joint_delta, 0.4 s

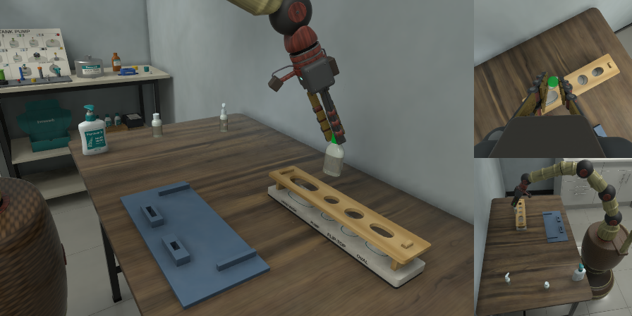R joints 23 28 14 73 -3 38 5, 776 -320 206, 41 -21 -89, -44 -90 0, 23. Torso joints 84. Base. Camera 201 -801 465, 49 76 -41, 84 -53 2

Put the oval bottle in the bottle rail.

R572540484448499528496496 B500500500
